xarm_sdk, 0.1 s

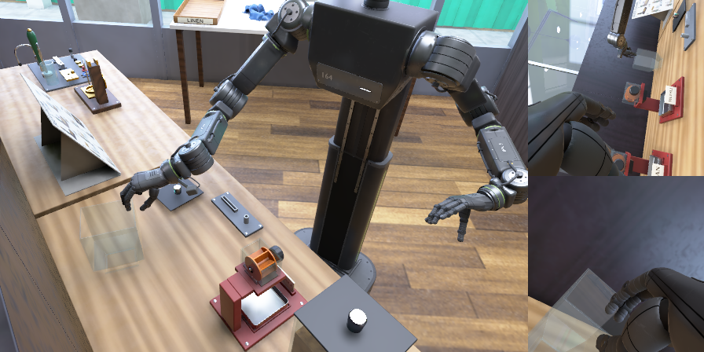R 653 -271 197, 38 -24 -89, 75 -48 45, 22, tips 13 22 104, 20 56 105, 5 57 105, -8 33 56, -18 32 50. L 228 374 220, 72 -3 -69, -40 80 -45, 81, tips 13 10 103, 18 -89 104, 3 -90 105, -11 -90 102, -24 -88 86. Camera 998 377 880, -62 -45 -64, -62 78 5
right.set_servo_cartesian([652.8, -271.2, 196.9, 153.2, 0.1, 57.3])
right.set_gripper_position(230)
right.move_thumb(12.6, 22.1, 104.3)
right.move_index(19.9, 56.5, 105.1)
right.move_middle(5.3, 56.7, 105.4)
right.move_ring(-8.4, 33.3, 55.6)
right.move_little(-18.2, 32.4, 50.0)
left.set_servo_cartesian([227.8, 373.6, 219.7, -146.9, 34.3, -132.9])
left.set_gripper_position(850)
left.move_thumb(12.6, 10.4, 103.3)
left.move_index(17.7, -89.1, 104.2)
left.move_middle(3.3, -89.6, 105.2)
left.move_ring(-10.5, -90.1, 102.1)
left.move_little(-23.6, -87.9, 85.7)

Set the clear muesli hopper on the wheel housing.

right.set_servo_cartesian([657.6, -272.8, 172.1, 152.8, 0.0, 57.8])
right.set_gripper_position(231)
right.move_thumb(12.8, 22.4, 104.3)
right.move_index(19.9, 56.1, 105.1)
right.move_ring(-8.6, 33.3, 55.1)
right.move_little(-18.0, 32.6, 49.3)
left.set_servo_cartesian([227.7, 373.6, 219.7, -146.9, 34.2, -132.9])
